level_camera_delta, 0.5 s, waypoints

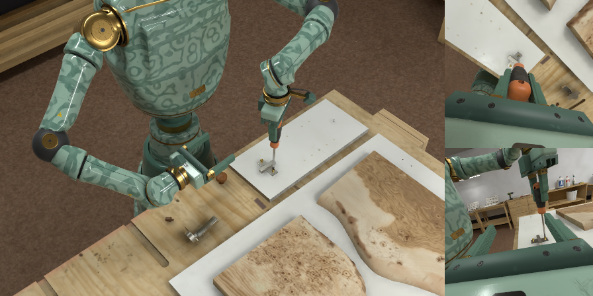R -30 1212 1112, 76 -10 64, 65 -1 -76, 96. L 126 1190 1149, 2 100 -1, -39 0 -92, 31. Base. Camera 2274, -1 74 68, 100 1 0

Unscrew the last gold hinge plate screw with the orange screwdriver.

R500500500 L500503501498379501491 B500500500
